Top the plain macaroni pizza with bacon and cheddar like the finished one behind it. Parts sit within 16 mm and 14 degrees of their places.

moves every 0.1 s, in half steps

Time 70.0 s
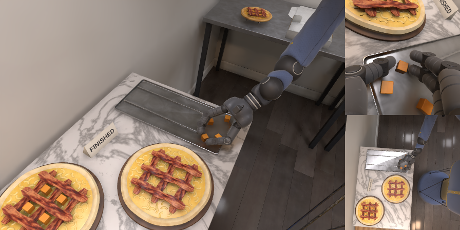C546 R541667384428564474446472579024t500476676i515523678m485523678e663551476

hold
hold
R501498497t500503500i500496500m500496500
Rt500509500i500495500m500495500
Rt500504500i500495500
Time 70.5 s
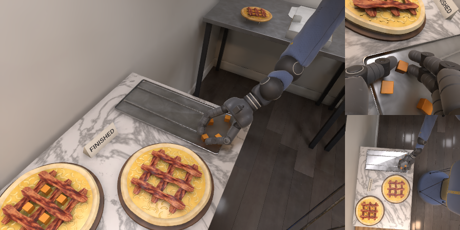C546 R541667384428564474446472579016t500481676i515519678m485520678e663551476

Rt500504500i500495500m500495500
Rt500499500i500498500m500499500
Rt500503499i500498499m500498499
Rt500506498i500498498m500497498
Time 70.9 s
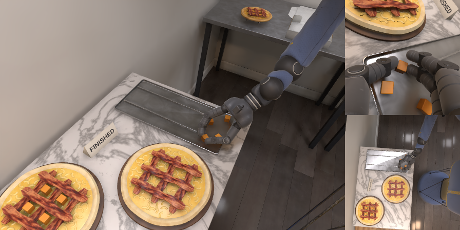C546 R541667384428564474446472579013t500481676i515516678m485519678e663551476

hold
Ri500498500m500496499
Ri500499500m500495499
Rt500503499
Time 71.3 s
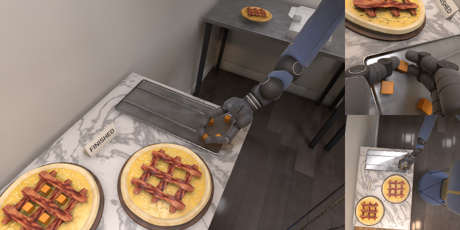C546 R541667384428564474446472579010t500484676i515514677m485519678e663551476

Rm500494498
hold
R501494497
R501474497
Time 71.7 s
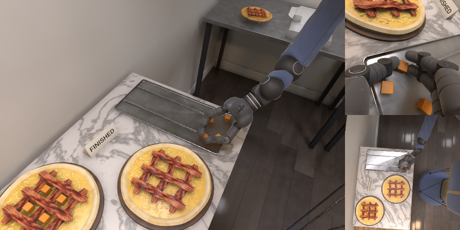C546 R541667384428564474446472579010t500484676i515514677m485519678e663551476

R497452493500498500500
R482436479500486500500e492458512
R467430464502476499500e464452513
R448444446502470499500e431464508
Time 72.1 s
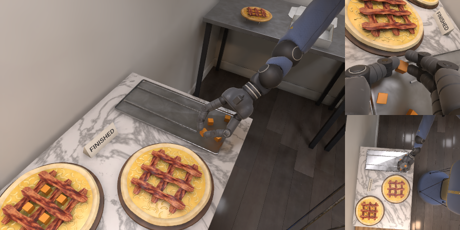C546 R536654379431564466437471572010t500484676i515514677m485519678e661544478

R436464432500470500500e407480501
R431480427500470500500e395488495
R429486426500470500500e390492489
R431490426500470500500e390496482
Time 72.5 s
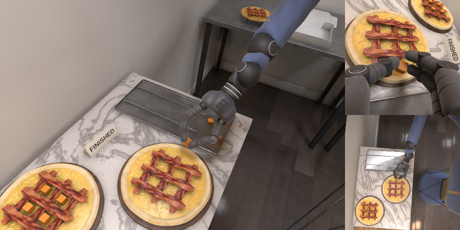C546 R521650363441564451423471556010t500484676i515514677m485519678e638541477

R432492425500470500500e387494477
R432496425500470500500e388494473
R431498426502470499500e385494465
R431504427502470499500e388498459
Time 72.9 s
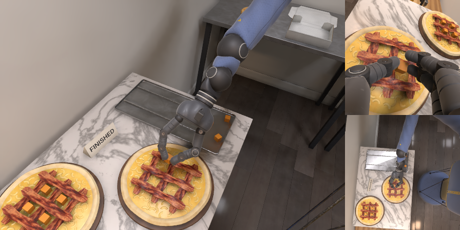C546 R506650347453564439412471537010t500484676i515514677m485519678e612540471

R436506434500472500500e398498457
R454514450500478500500
R474520470500484500500
R492514486
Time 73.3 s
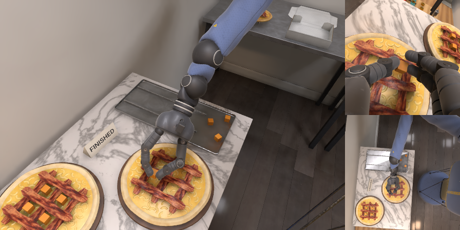C546 R497654338463564433407471524010t500484676i515514677m485519678e595541463

hold
R501498497
hold
hold
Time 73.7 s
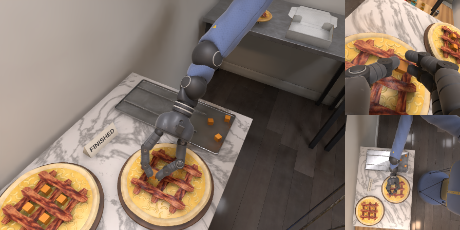C546 R497654338463564433407471524010t500484676i515514677m485519678e594542463

hold
R498516496
R499532498
R501536497e493522490
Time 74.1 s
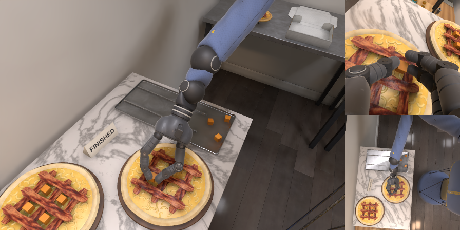C546 R497659338463564433407471524010t500484676i515514677m485519678e594544462

R501528497502500499500
R501516497
hold
hold
hold
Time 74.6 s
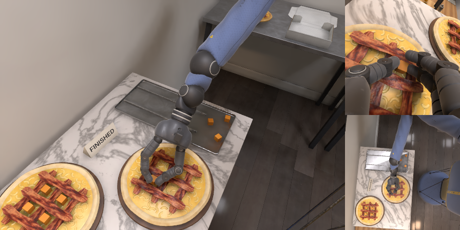C546 R497662338463565433407472523010t500484676i515514677m485519678e593546461

Rt500502500m500497499
R499496498t500501500m500499500
Rt500499500i500502500m500502500
R501496497t500497500i500503500m500503500
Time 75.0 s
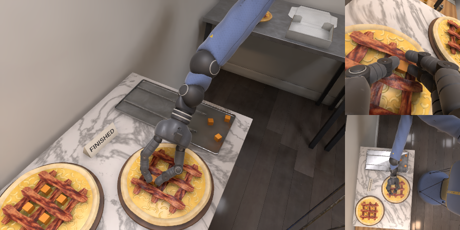C546 R497661338463565433407471523011t500483676i515514677m485520678e593546461

Ri500504500m500503500
Rt500497500
Rt500497500i500504501m500499500
R501494497t500496500i500505501m500501500
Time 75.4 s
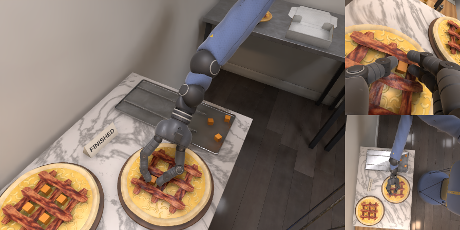C546 R497661338463565433407471523018t500479676i515518677m485522678e593546461

R505474502500498500500
R513456514500496500500i500503501m500501500
R531454541500492500500t500499500i500502501e538456532
R550462565500486500500e552448539
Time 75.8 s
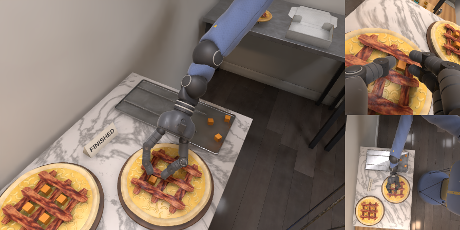C546 R499655341465565432407471522023t500476676i515522678m485523678e597540465

R561476580500484500500i500501500e561450539
R565486583500484500500e563458536
R563492584500482500500e562460532
R563496584499482498500e555462526
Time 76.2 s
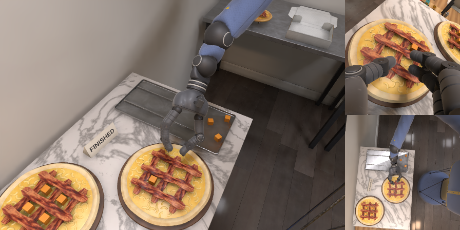C546 R514651360473565429405471509024t500476676i515523678m485523678e611530473

R561496585499482498500e553466523
R563498586500482500500e564482522
R565498585500482500500e565494520
R565502585499482498500e555484515
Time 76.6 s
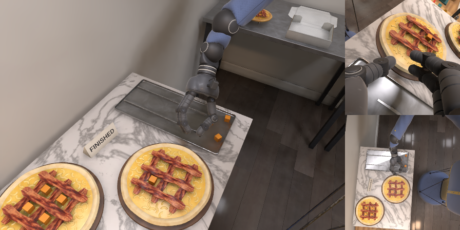C546 R528651379482564426404470498024t500476676i515523678m485523678e625525478

R563502586499482498500e547488512
R563506584502482499500e548492510
R562512582502482499500e535494506
R557518576499484498500e526508504
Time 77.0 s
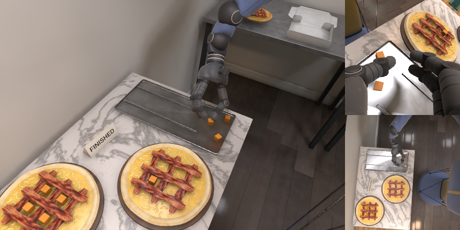C546 R542652398491564424406470486024t500476676i515523678m485523678e636523480

R540528552499486498500e506520499
R522536525501490497500e481518495
R508524508502494499500
hold
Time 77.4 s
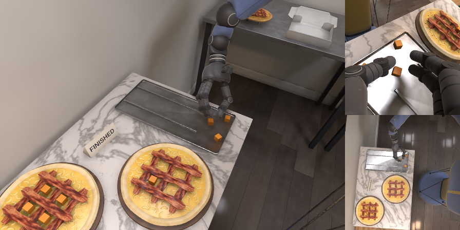C546 R548658405497564423407471480024t500476676i515523678m485523678e636526480

hold
hold
R501518497500498500500
R499538498
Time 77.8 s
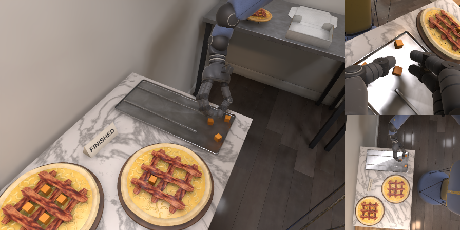C546 R548660405497564423407471479024t500476676i515523678m485523678e635526480

R499542498501498497500
R500532496
R501516497
R503504497
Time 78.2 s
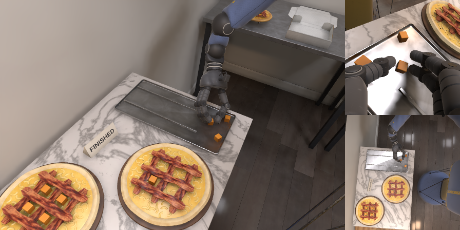C546 R548667406499564423407472478024t500476676i515523678m485523678e631531478

hold
hold
Rt500504500i500496500m500495500
Ri500495500
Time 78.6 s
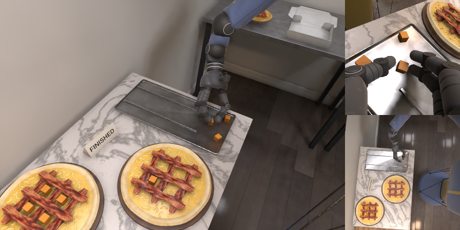C546 R548667406499564423407472478023t500477676i515522678m485522678e631531478

Rt500505500i500495500m500494500
Rt500505500i500495500m500494500
Ri500495500m500495500
Rt500501500i500499500m500498499
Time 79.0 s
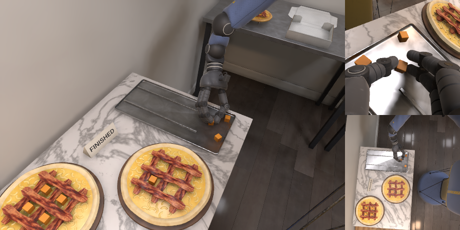C546 R548667406499564423407472478013t500481677i515516678m485518679e631531478

Rt500503498i500498499m500496498
Rt500504498m500495498
Rt500506498i500497499m500494498
hold
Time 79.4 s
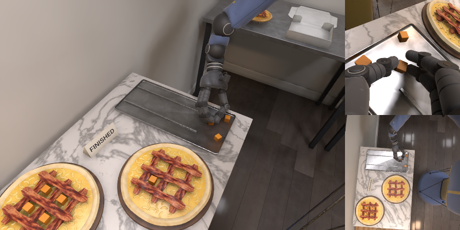C546 R548667406499564423407472478011t500482676i515515677m485517678e631531478

hold
R500472496m500493498
R496446491500504500500e518474507
R482430473500512500500e530476509
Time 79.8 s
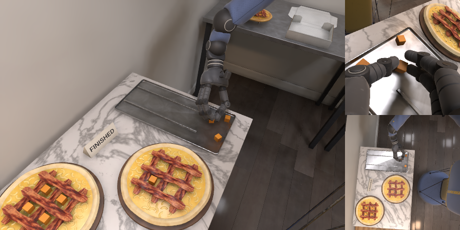C546 R548662405498564424406472479010t500483676i515513677m485518679e634528479

R465430450501518502500e534490507
R450446430501520502500e516508502
R439466420500522500500e498524496
R434480413498524501500e482534493
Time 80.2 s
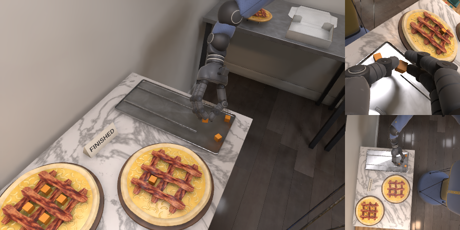C546 R537651392487565425404472493010t500483676i515513677m485518679e637528480

R434488413498524501500e476536491
R434492413498524501500e473542488
R433494411499524503500e465542485
R435498411501524502500
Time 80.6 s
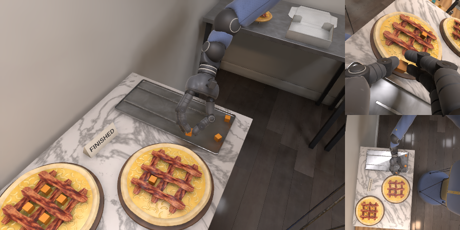C546 R522649374474564428404472509010t500483676i515513677m485518679e630536477

R435500411501524502500
R434502413501522502500e453548477
R440508417499522503500e449544474
R455516437499518503500
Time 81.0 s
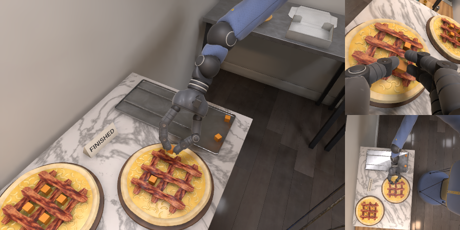C546 R507650356463564433407471524010t500483676i515513677m485518679e618545472

R474524461501514502500
R488516481
hold
R499498498
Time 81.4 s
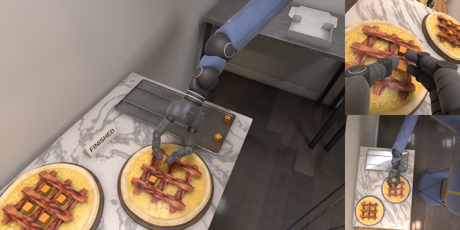C546 R504654351458564436409471530010t500483676i515513677m485518679e615550470

hold
R501502497
R501518497
R499534498500502500500
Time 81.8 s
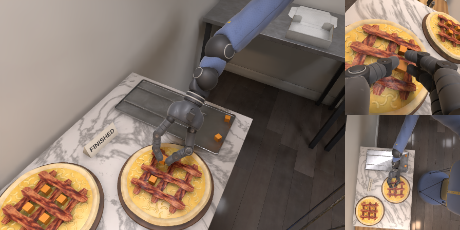C546 R504654351458564436409471530010t500483676i515513677m485518679e615551469

R498536496
R501530497
R501514497
R501504497
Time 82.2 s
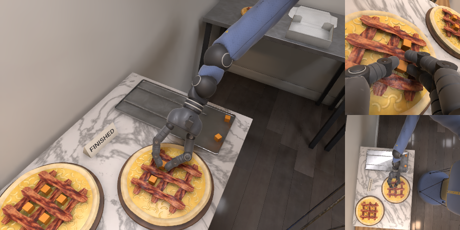C546 R504662351458564436409471531010t500483676i515513677m485518679e615555468

Re494494501
hold
hold
R501496497t500503499m500494498
Rt500501500m500498500
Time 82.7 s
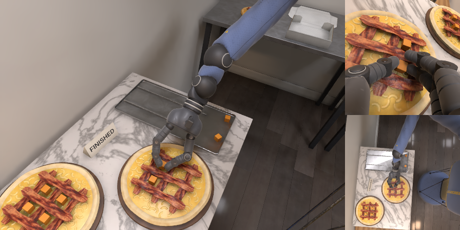C546 R504662351458564436409471531010t500482676i515513677m485518679e614554468

R501496497t500499500i500501500m500501500
Rt500498500i500503500m500502500
Rt500497500i500504500m500503500
Rt500496500i500505500m500504500
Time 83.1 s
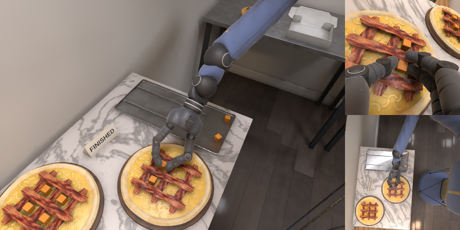C546 R504662351458564436409471531014t500480677i515515677m485520679e614554468

hold
Ri500504501
Rm500500499
R501494497t500498500i500504501m500501499
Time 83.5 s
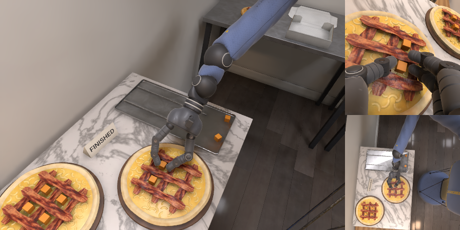C546 R504661351458564436409471531021t500478676i515520678m485522679e614554468

R505474502499502498500t500497500
R513454510499506498500t500498500i500503500m500501500
R533454525500518500500
R551464541500530500500e592486530
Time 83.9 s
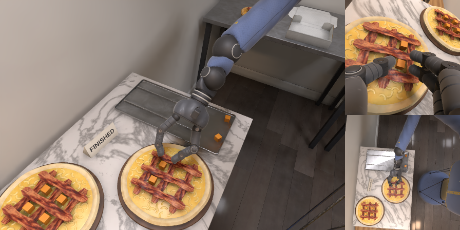C546 R508654356452564440413472539025t500475676i515523678m485523678e621551471

R561476550500536500500
R562484552500536500500
R562492552500538500500
R560494552500538500500e607504510
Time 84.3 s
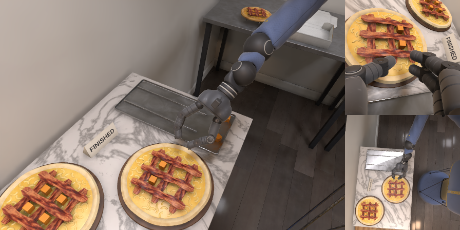C546 R521651368438565456427472562025t500475676i515523678m485523678e644551476

R562496552501538502500e602498508
R562496552501538502500
R563498554500538500500
R563498554500538500500
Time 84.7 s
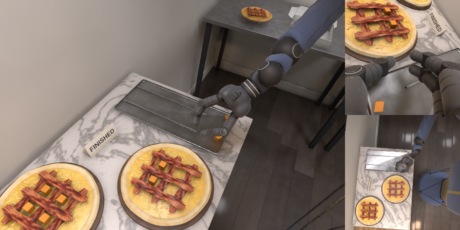C546 R535650381428565475447472580025t500475676i515523678m485523678e665551476

R560498552500538500500e586500493
R560500552501538502500e577498491
R560500552501538502500
R560502552502538499500
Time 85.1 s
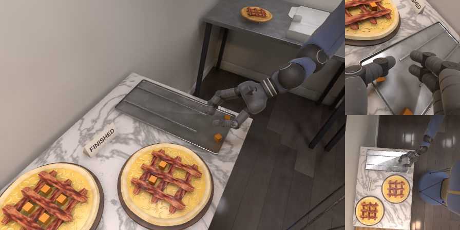C546 R548651393424565496471472592025t500475676i515523678m485523678e682551474

R560504552502538499500
R555506552501538502500
R555510550501538502500e539518483
R550518546503536501500e524526485
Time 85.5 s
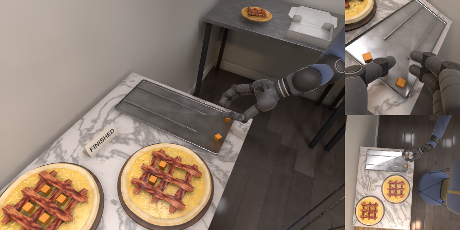C546 R561653405426565517497472596025t500475676i515523678m485523678e693554471

R532528530503530501500e507538486
R516532513503522501500e491546484
R503520503503514501500
R498508496
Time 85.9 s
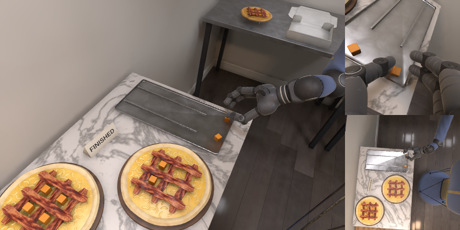C546 R564658409429565527510472595025t500475676i515523678m485523678e693561468

R498500494
hold
hold
hold
hold
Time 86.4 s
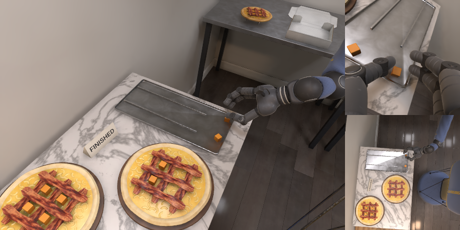C546 R564658409429565528511471595025t500475676i515523678m485523678e692563468

hold
hold
R501518493
R504538489
R503542492499500503500
